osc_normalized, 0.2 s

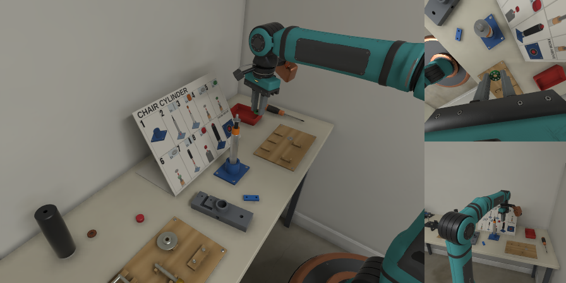R 599 44 1015, 0 -1 -100, 100 -6 0, 23. Base. Camera 94 648 1455, 62 -51 -60, -62 -79 3

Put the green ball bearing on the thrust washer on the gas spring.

[0.010, 0.218, 0.163, 0.000, 0.000, 0.000, 1.00, 0.000, 0.000, 0.000]
